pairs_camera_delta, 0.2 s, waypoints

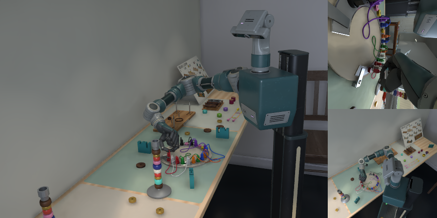R 21 192 1456, -13 87 -48, 98 2 -21, 0, tips 17 40 107, 19 50 108, 7 46 62, -10 43 56, -22 42 51. Base. Camera 699, -6 -95 -32

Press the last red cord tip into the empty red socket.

position x=+0 y=+3 z=+1 grip=+1 thumb thumb_x=+2 thumb_y=+13 thumb_z=-7 index index_x=+3 index_y=-12 index_z=-9 middle middle_x=+0 middle_y=+0 middle_z=-1 ring ring_x=+0 ring_y=+0 ring_z=+0 little little_x=+0 little_y=+0 little_z=+0
